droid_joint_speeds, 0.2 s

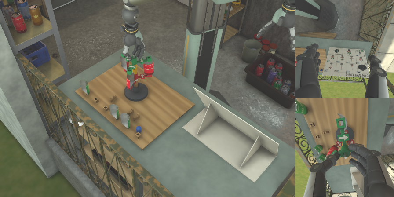R joints 113 28 98 126 63 6 9, 150 -581 275, 1 2 -100, -31 95 2, 27, tips 0 -22 146, 23 19 146, 0 23 147, -23 19 146. L joints 128 2 -110 93 -69 37 23, 482 -48 448, 0 0 -100, 93 37 0, 126, tips 0 76 145, 23 -74 147, 0 -74 147, -23 -74 147. Torso joints 887. Camera 1229 -950 1232, -62 25 -75, 38 92 0

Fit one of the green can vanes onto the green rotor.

[0.19, -0.01, -0.42, -0.12, 0.17, 0.36, -0.01, 0.66, 0.000, -0.033, -0.005, 0.000, 0.038, 0.000, 0.000, 0.029, -0.005, 0.000, 0.038, 0.000, 0.00, -0.01, 0.00, 0.00, 0.00, 0.00, 0.00, 0.00, 0.000, 0.000, 0.000, 0.000, 0.000, 0.000, 0.000, 0.000, 0.000, 0.000, 0.000, 0.000, 0.000]
